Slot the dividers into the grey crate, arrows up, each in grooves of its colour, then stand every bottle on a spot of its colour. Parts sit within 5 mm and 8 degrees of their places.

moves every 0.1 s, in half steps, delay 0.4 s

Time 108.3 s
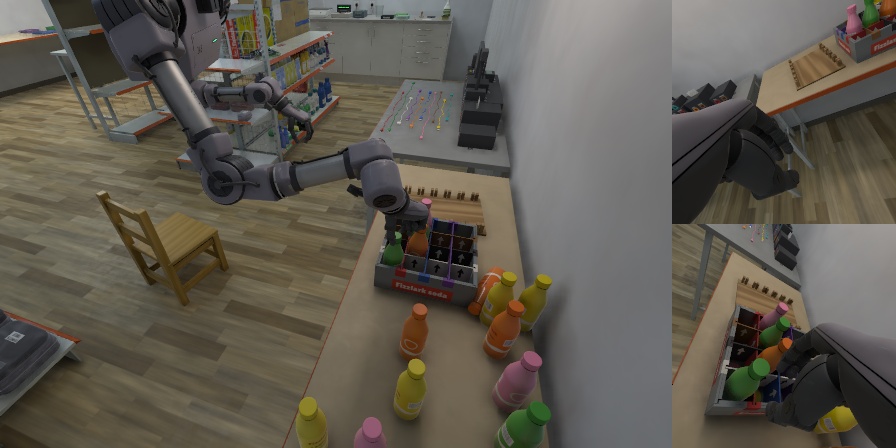C538 R537623397502600499571499570039t515520624i523573626m505574625r489540566l473538560e443581397 L463628554505599489400505503020t515471624i522436625m505435625r489459566l473462560e356577558

R508512401500526500500
R506514432500518500500
R504510466
hold
R500502502498500500500
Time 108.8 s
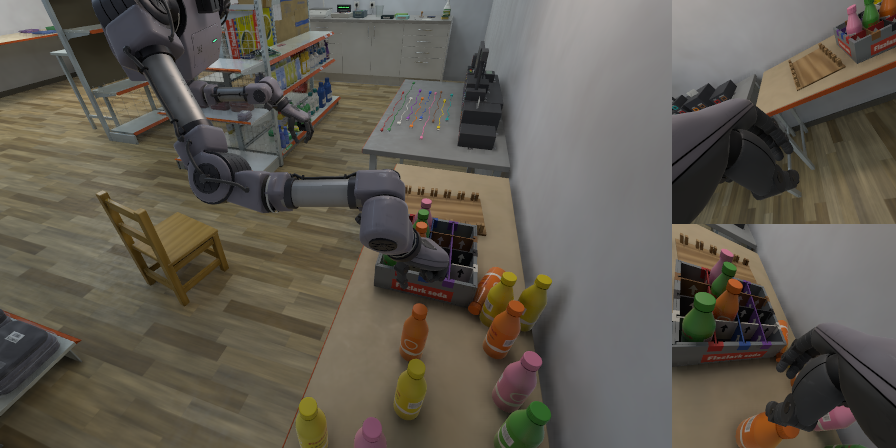C538 R540624362500600500590500544039t515520624i523573626m505574625r489540566l473538560e446570382 L463628554505599489400505503020t515471624i522436625m505435625r489459566l473462560e356577558

hold
hold
hold
hold
R500512500
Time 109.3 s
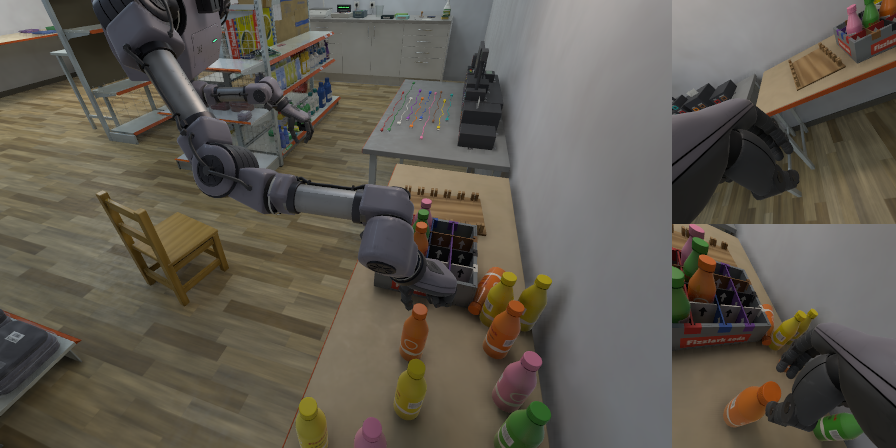C538 R541626353500600500593500537039t515520624i523573626m505574625r489540566l473538560e449567381 L463628554505599489400505503020t515471624i522436625m505435625r489459566l473462560e356577558

R500526500t500501500i500498500m500498500
R500536500t500504500i499494500m500495500
R500536500m500495500
R500524500t500504500i499494500m500495500
Rt500504500i499494500m500495500
Ri499494500m500495500
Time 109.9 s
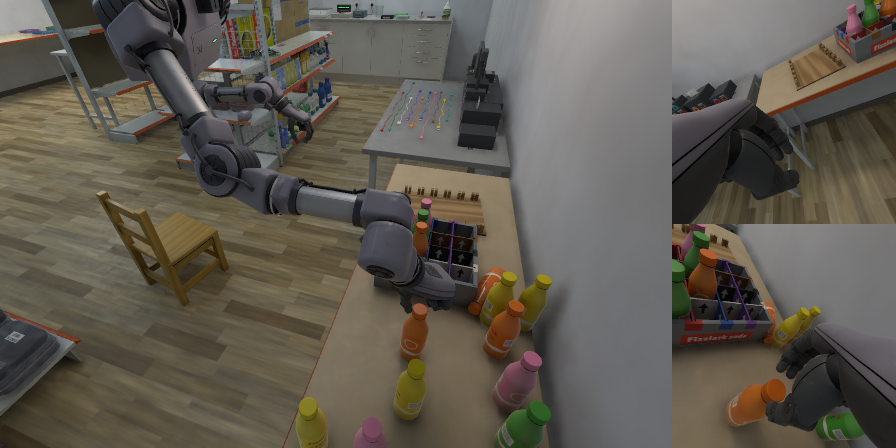C538 R541630353500600500593500537037t515520624i523572626m505573625r489540566l473538560e450567382 L463628554505599489400505503020t515471624i522436625m505435625r489459566l473462560e356577558

Rt500504500m500495500
Ri500496499m500498499
Rt502517496i499491497m500493497r500501498l500500498
Rt503529490i499485494m500488494r500500497
Rt504532488i499484494m500486494r500500497l500500497
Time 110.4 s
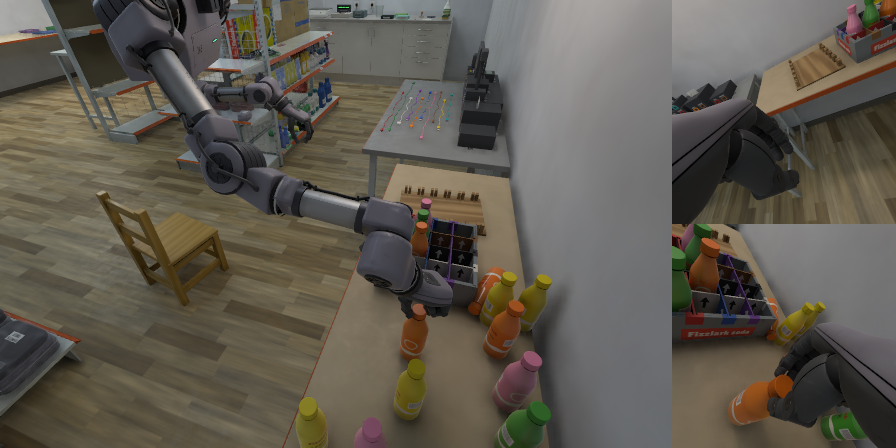C538 R541634353500600500593500537025t515525624i522564626m505565626r489540566l473538560e453566383 L463628554505599489400505503020t515471624i522436625m505435625r489459566l473462560e356577558

R500498500t504532488i499482494m500485494r500500497
R502490500r500500497l500500498
R502476502r500500497l500500498
R506448508r500501497l500500498
R511426519
R525410543m500485493r500501498l500501498
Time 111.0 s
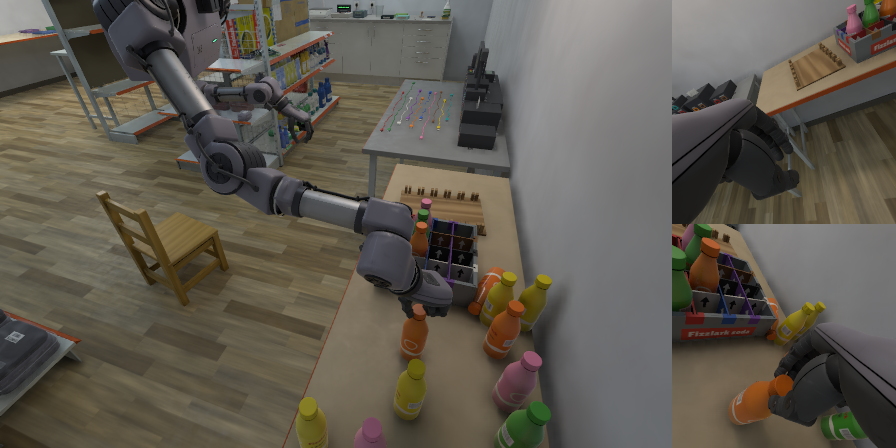C538 R541634353500600500593500537021t515527624i522563626m505564625r489540562l473538557e452566383 L463628554505599489400505503020t515471624i522436625m505435625r489459566l473462560e356577558

R536412568
R547426589r500501498l500501498
R552444601
R554466607
R555478609t504532487r500501499l500501499
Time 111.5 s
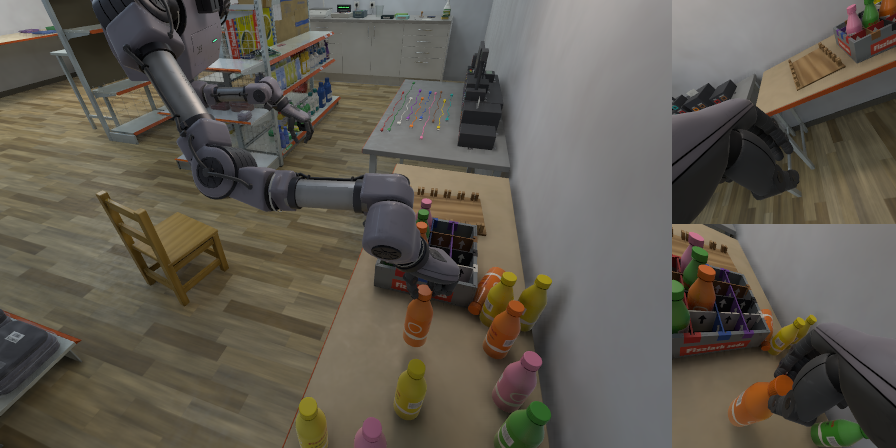C538 R542622356500600500593500537021t515527624i522562626m505564625r488541558l473538554e449568382 L463628554505599489400505503020t515471624i522436625m505435625r489459566l473462560e356577558

R554486607
R550494597
R536508572
R521518543
R509514516
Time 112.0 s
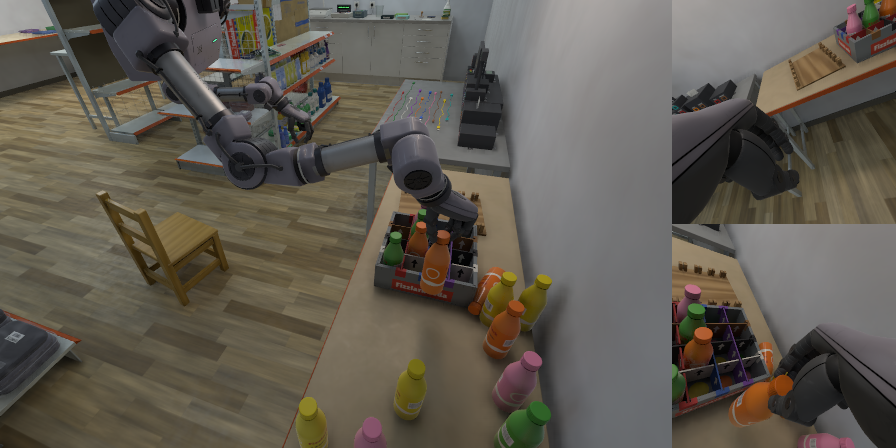C538 R557607384500600500593500537021t515527624i522562626m505564625r488542556l472539552e459570398 L463628554505599489400505503020t515471624i522436625m505435625r489459566l473462560e356577558

R504504504
hold
R500498500
R500500500
R502506502
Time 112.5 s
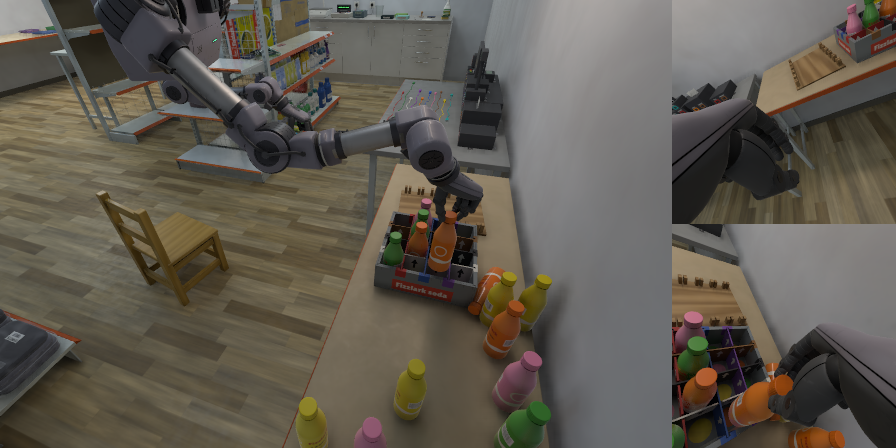C538 R565609401500600500593500537021t515527624i522563626m505564625r488543555l472540551e466569411 L463628554505599489400505503020t515471624i522436625m505435625r489459566l473462560e356577558

R504518502
R504544500
R502568500
R500582500
R500580500500500500500
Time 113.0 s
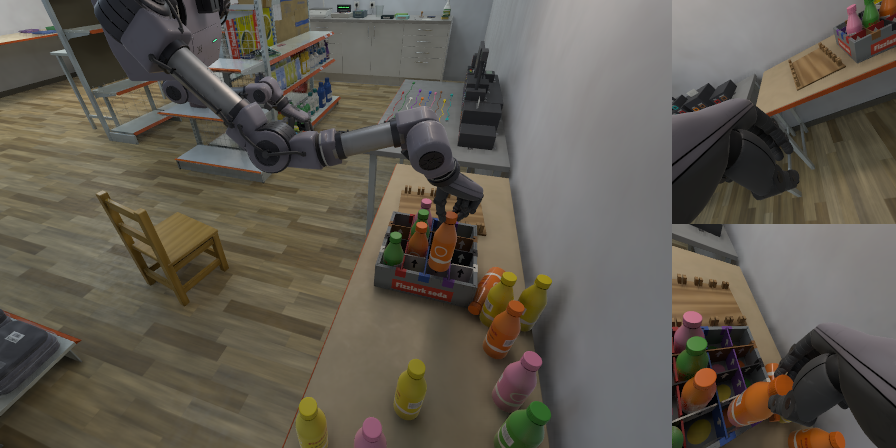C538 R565610401500600500593500537021t515527624i522563626m505564625r488543555l472540551e466569411 L463628554505599489400505503020t515471624i522436625m505435625r489459566l473462560e356577558

R500564500
R500540500
R502518500
hold
R500500500
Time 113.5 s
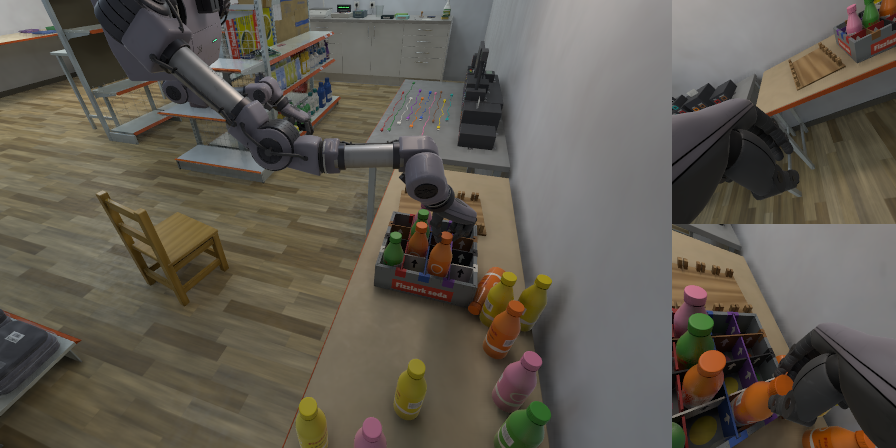C538 R565627401500600500593500537021t515527624i522563626m505564625r488543555l472540551e468568413 L463628554505599489400505503020t515471624i522436625m505435625r489459566l473462560e356577558

hold
Rt502524492i499486495m500488495
R500498500t501508498i500495499m500496499
R500496500t500499500i500501500m500501500
hold
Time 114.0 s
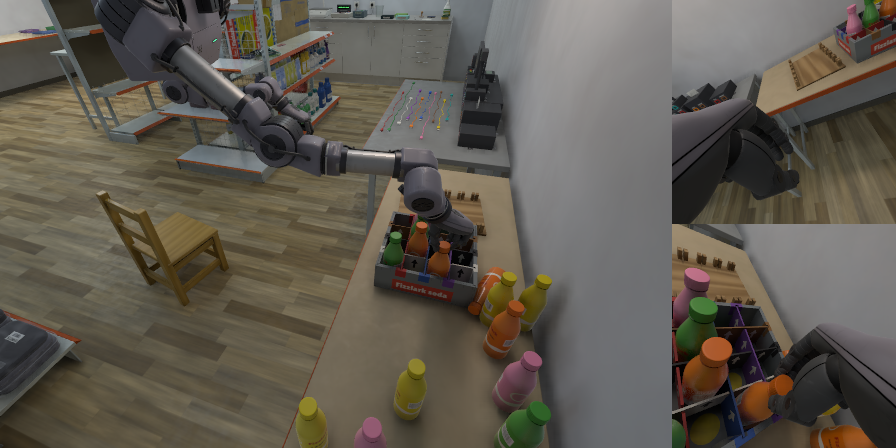C538 R565633401500600500593500537021t515527624i522563626m505564625r488543555l472540551e469567413 L463628554505599489400505503020t515471624i522436625m505435625r489459566l473462560e356577558

Ri500501500m500501500
Rt500500499i500501500
Rt500498500i500503500m500503500
R500498500t500495500i501508499m500507499r500499503l500499502
Rt501493500i501509499m500508499r500498506l500499504
R500500500t501496500m500505500r500498508l500499504
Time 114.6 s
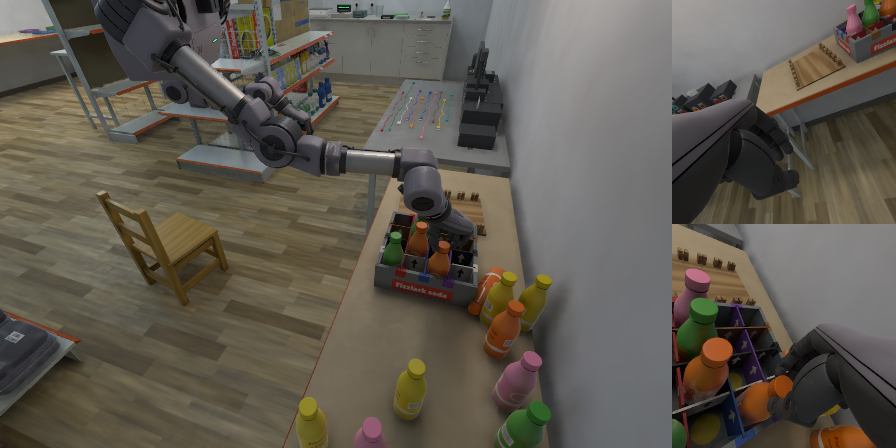C538 R565632401500600500593500537025t514525624i522565626m505566626r488543555l472540551e469567413 L463628554505599489400505503020t515471624i522436625m505435625r489459566l473462560e356577558

Rt500499500r500498506l500499505
R500492500t500501500r500499504l500499504
R500468496500502500500r500500502l500499503
R493454484500506500500i500499500r500500502
R483460457500510500500l500500501
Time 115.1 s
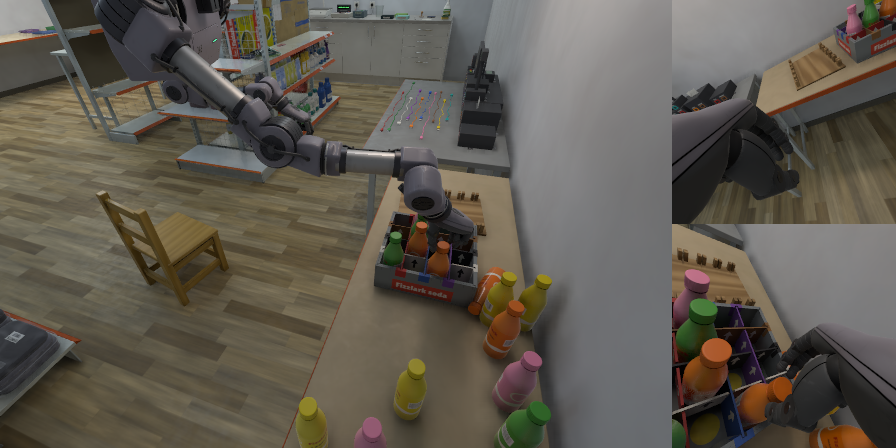C538 R565632401500600500593500537041t515518624i523574625m505574625r489541562l473539555e469567413 L463628554505599489400505503020t515471624i522436625m505435625r489459566l473462560e356577558

R470476428500518500500
R458490400500526500500
R451500385500530502500
R451502379500530500500
R453500381500530500500
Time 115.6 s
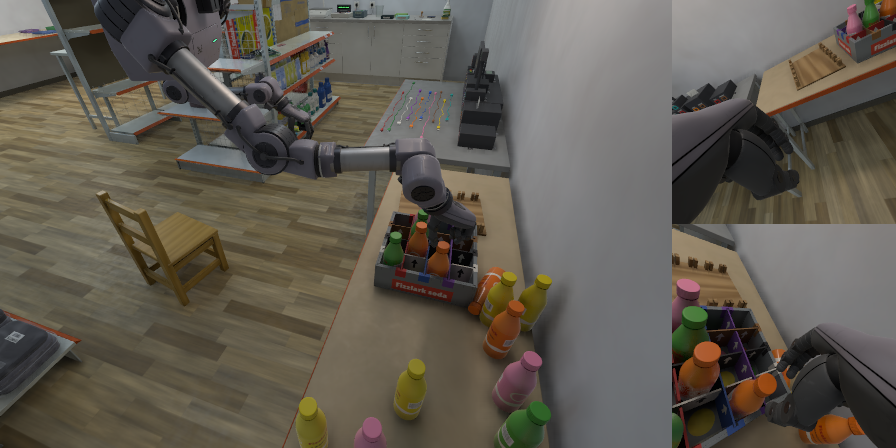C538 R564625397500600500594500533040t515519624i523574625m505574625r489540566l473538559e465570410 L463628554505599489400505503020t515471624i522436625m505435625r489459566l473462560e356577558

R449502379500532500500
R449502377500532500500
R451502379500532500500
R453504383500530500500
R451506383500530500500
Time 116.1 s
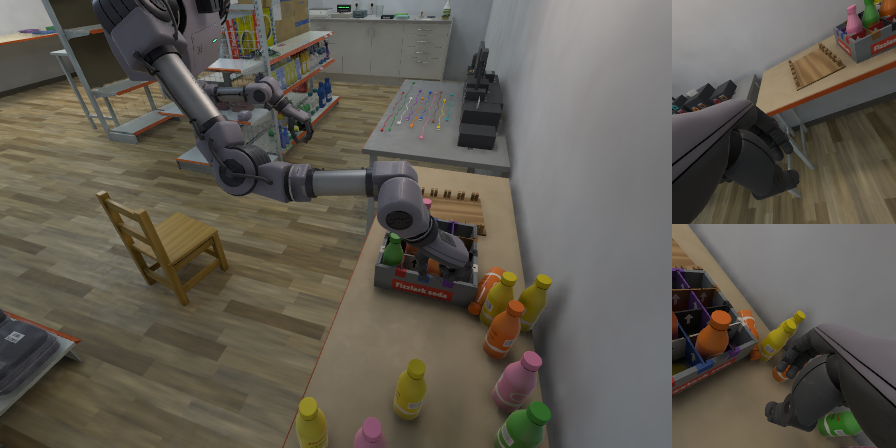C538 R551623364500600500600500504039t515519624i523574625m505574625r489540566l473538559e453573394 L463628554505599489400505503020t515471624i522436625m505435625r489459566l473462560e356577558

R456508392498528500500
R467510416498522500500
R481510449500512500500
R491508477500506500500
hold
